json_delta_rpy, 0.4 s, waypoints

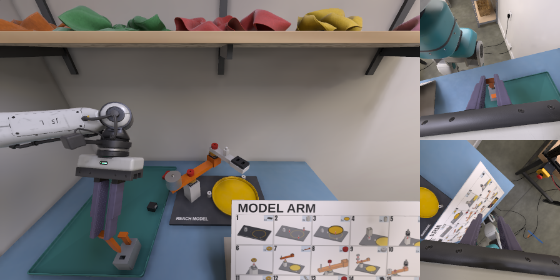R 334 -298 323, 0 0 -100, -65 -76 1, 40. L 226 303 192, -60 -13 -79, -22 98 0, 21. Base. Camera 154 29 530, 80 27 -54, 32 -95 0

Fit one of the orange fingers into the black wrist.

{"right": {"position": {"x": 0.1, "y": -0.5, "z": -0.1}}, "left": {"position": {"x": 18.0, "y": -18.1, "z": 12.4}, "rotation": {"roll": -0.1, "pitch": 0.6, "yaw": -33.1}, "grip": 0.00}}
